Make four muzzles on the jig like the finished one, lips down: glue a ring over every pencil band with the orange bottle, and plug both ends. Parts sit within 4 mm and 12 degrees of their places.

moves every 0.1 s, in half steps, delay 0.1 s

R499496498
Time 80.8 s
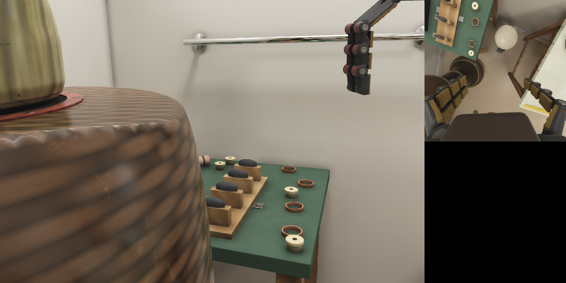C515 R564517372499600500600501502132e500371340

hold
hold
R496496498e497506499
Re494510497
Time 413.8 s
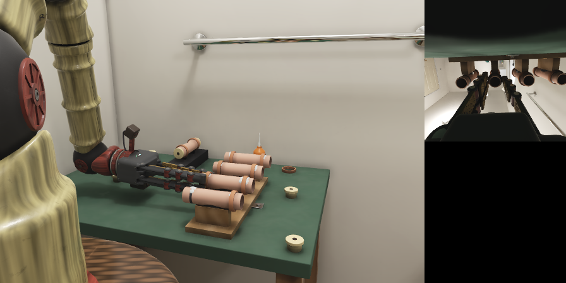C515 R492568431593509463537500593036e435467413

R502496499500500500500
hold
hold
R502498496
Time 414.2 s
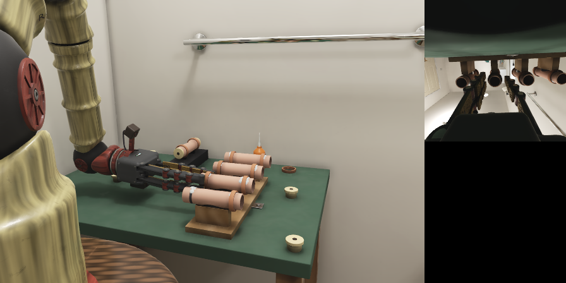C515 R491568431592509463537500593050e435467413

R501498497
R496494500
R487488505501500502500
R482478508505502509500
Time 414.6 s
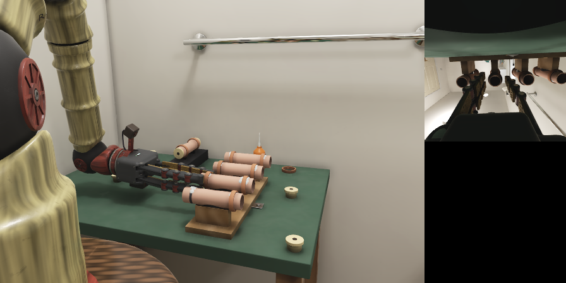C515 R491568431592509463537500593050e435467413

R478468510507506517500
R485456511513510530500
R494452510519512540500
R508446509524516549500
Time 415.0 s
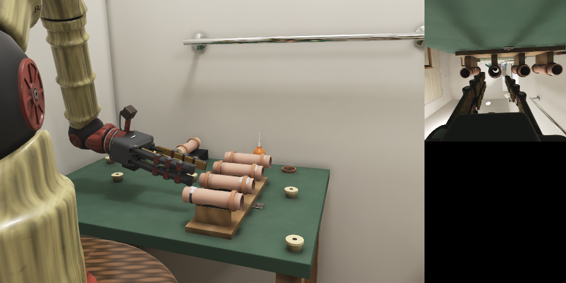C515 R487561433588525460541500591050e434457408

R516448507525518550500
R525452511527520549500
R532460519529522546500
R549470532529528541500
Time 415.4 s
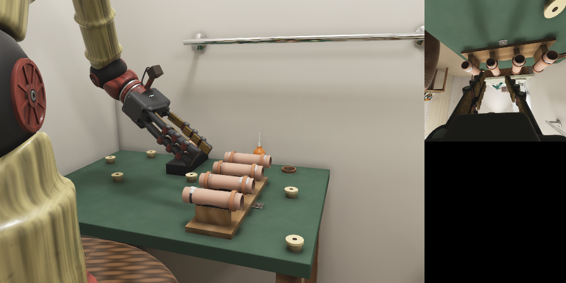C515 R490552436568560458553500585050e445435395

R562480543528532537500
R576488551528536532500
R580490553529536529500
R581492552530536527500
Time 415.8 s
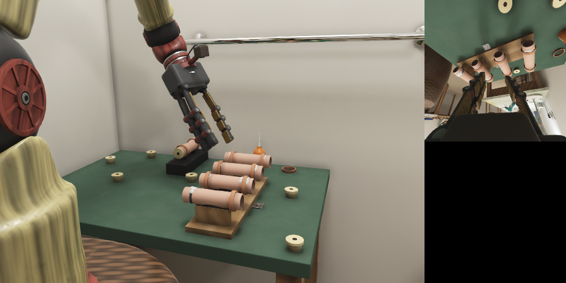C515 R503549445540582459571500570050e460429390

R579492551533536525500
R579494551535538521500
R578494550536538518500
R575498549538538517500
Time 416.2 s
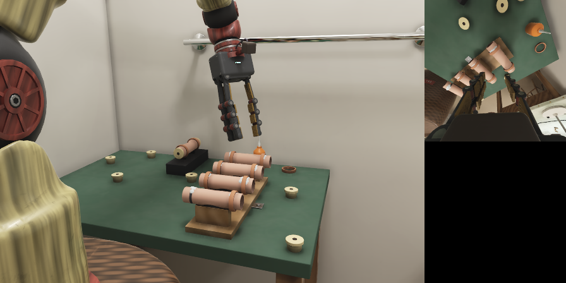C515 R517548455518594470586500552050e475430389

R573504550539538514500
R573522550539542512500
R570542549540544509500
R568566548540546505500
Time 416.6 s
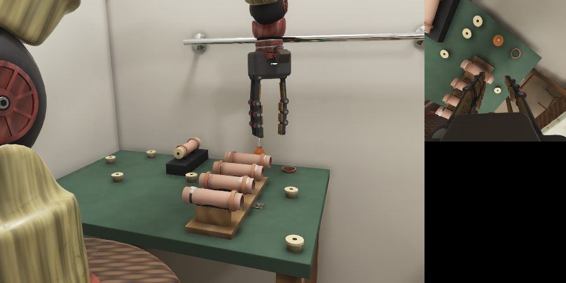C515 R535551467500600497598501521050e488434387

R562580547536546502500
R547578540528538500500
R533566532521526497500
R515542521512514497500
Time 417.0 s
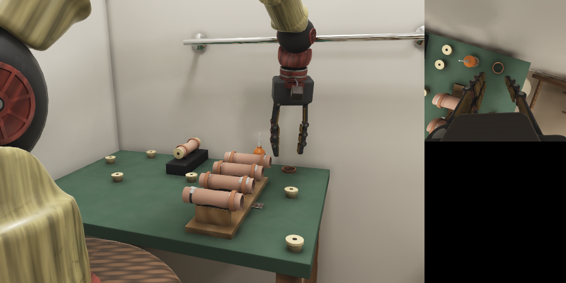C515 R547565476500599517600501494050e498442388

R502524508
R497508502
R496502500501500497500
hold
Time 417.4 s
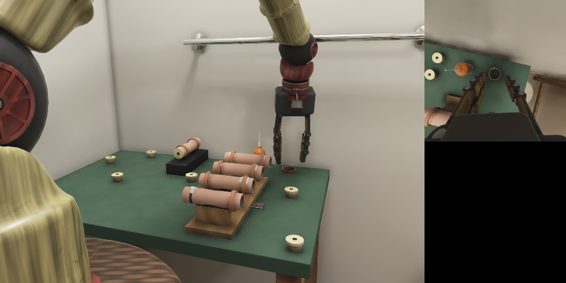C515 R549571479502598522599501488050e500445390

hold
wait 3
R495496499
R494494497
R494494497
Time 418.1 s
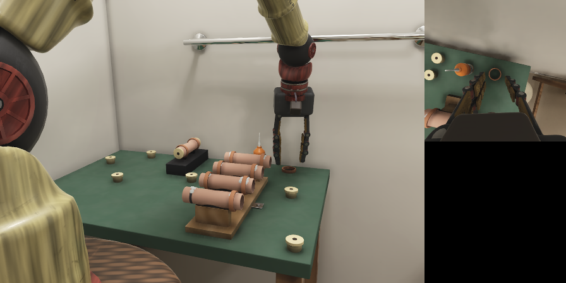C515 R549571480503597522599500488050e499445390

hold
hold
hold
R500504507
R500510516
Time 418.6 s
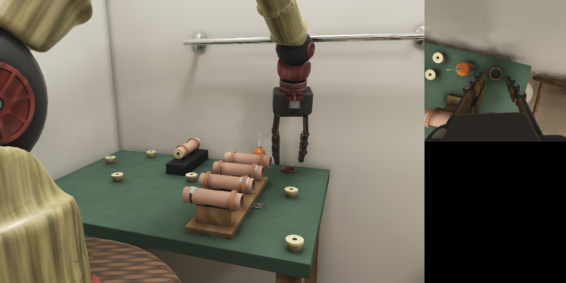C515 R548571479503597522599500488050e499445390

R501520518
R501524513
R500522507
R498514501500500500480
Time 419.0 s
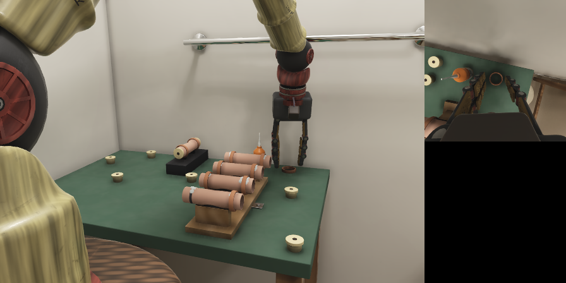C515 R549575483503598522599500488050e500450393

R498504497
R498500497
hold
hold
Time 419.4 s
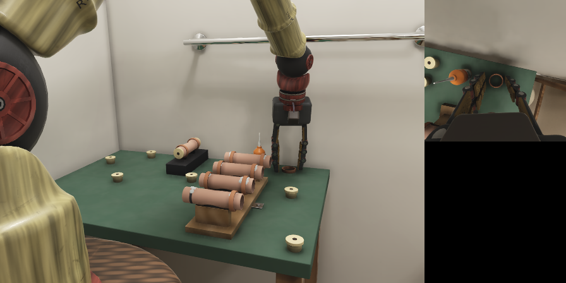C515 R549578483503598522599500488050e500451394

hold
hold
hold
hold
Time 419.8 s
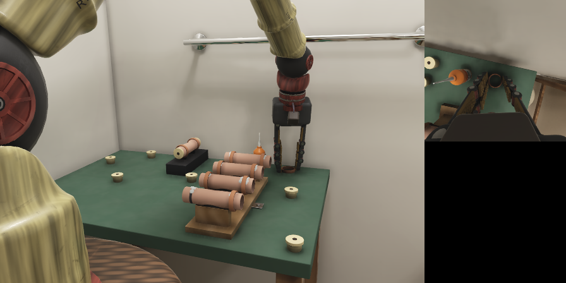C515 R549578483503598522599500488036e500451394

hold
R499496498502500499490
hold
R498496497500500500500
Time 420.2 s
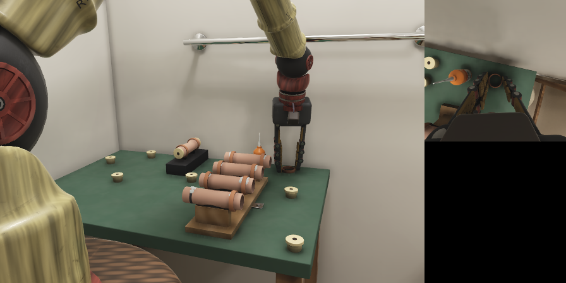C515 R549578483503597522599500488036e500451394

hold
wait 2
R497494499
R498488497
R494480490
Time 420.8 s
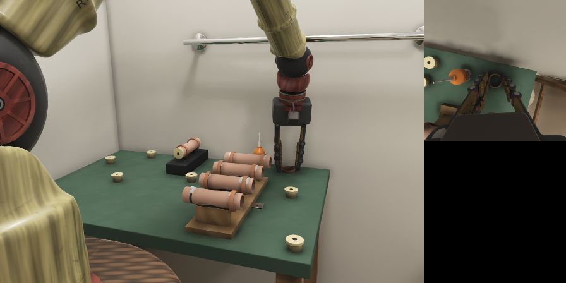C515 R549578483503598522599500488036e500451394

R487466473500498500500
R478450455496496500500
R465426440487488501500
R453410435473480502500
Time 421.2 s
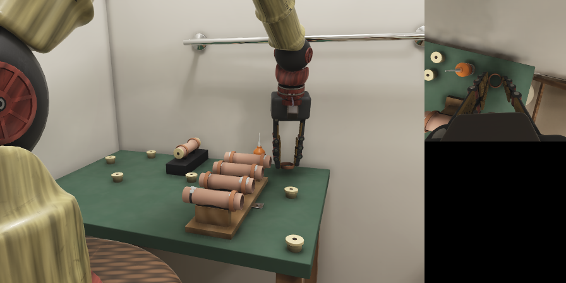C515 R547572479503598521599500489036e498445390

R445396442461470500500
R441390451451462499500
R434398455446458495500
R431416453447460492500
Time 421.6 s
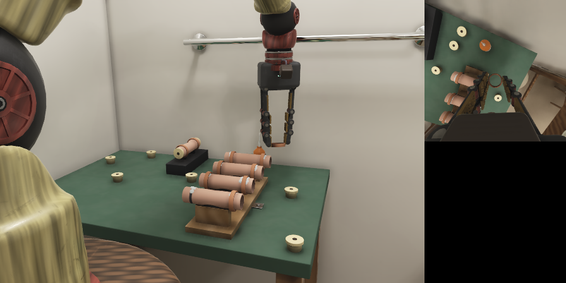C515 R536553467501600499600499509036e490434386

R423444448452462489500
R418468444455464487500
R414486439459466485500
R411496439459466482500
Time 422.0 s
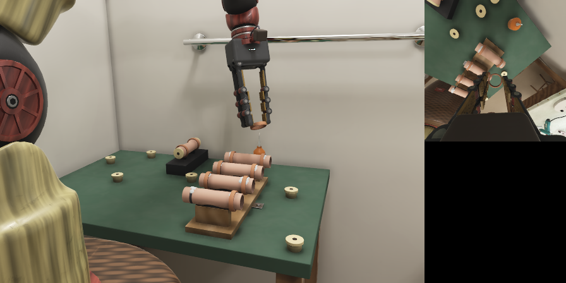C515 R522541457513594468593500536036e479431389

R410500437463466480500
R410502437465468479500
R410502434465468476500
R410504434467468475500
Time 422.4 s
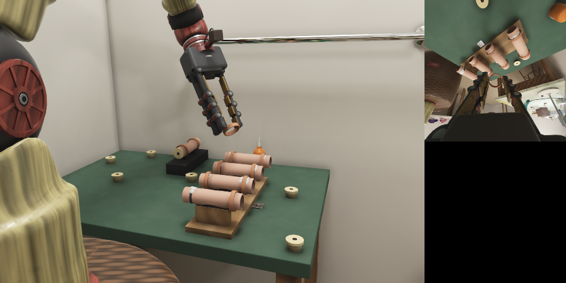C515 R504541444535580451582499557036e464429390

R414510437470468473500
R420520443472470472500
R430538448474470471500
R439552452477472472500
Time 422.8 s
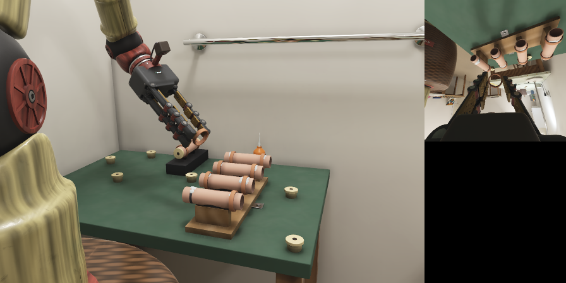C515 R487544432560560447566499575036e448430391

R447564457479472473500
R453568460482472473500
R463568461485474474500
R476564463489478477500
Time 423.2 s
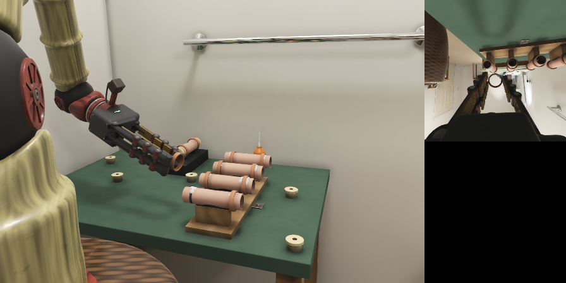C515 R475556423581537455549500587036e432442398

R495550468493484483500
R512536472494490490500
R519518482
R518508487
